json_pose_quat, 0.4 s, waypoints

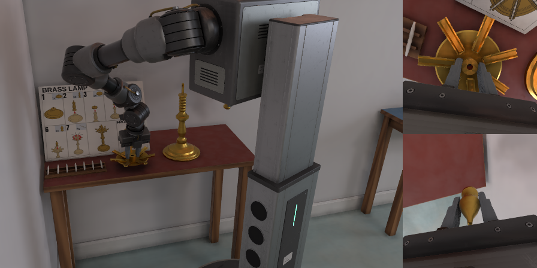R 466 -361 865, 30 -8 -95, 89 -32 31, 33. L 487 149 748, 32 -8 -94, -26 -97 0, 29. Base. Camera -706 910 1496, 66 -62 -42, -67 -74 4
{"right": {"position": [0.466, -0.361, 0.865], "rotation": [0.121, 0.807, 0.568, 0.102], "gripper": 0.033}, "left": {"position": [0.487, 0.149, 0.748], "rotation": [0.021, 0.978, -0.128, 0.164], "gripper": 0.029}, "base": [0.000, 0.000, 0.000]}

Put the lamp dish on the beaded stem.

{"right": {"position": [0.466, -0.361, 0.866], "gripper": 0.000}, "left": {"position": [0.485, 0.126, 0.911], "rotation": [0.026, 0.975, -0.147, 0.164], "gripper": 0.000}}
